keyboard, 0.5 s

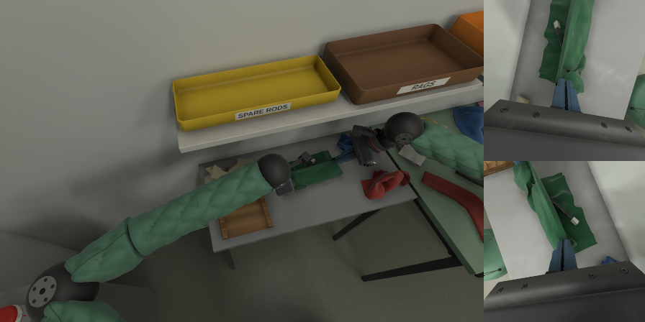R 317 663 411, -50 86 8, -7 -13 99, 2. L 126 666 343, 31 88 37, 27 29 -92, 2. Base. Camera 748, -2 85 52, 100 3 0

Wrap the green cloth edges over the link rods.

R> a10 f15 w21 k6 l2 z2 L> a8 f16 w20 k6 q3 l4 x2
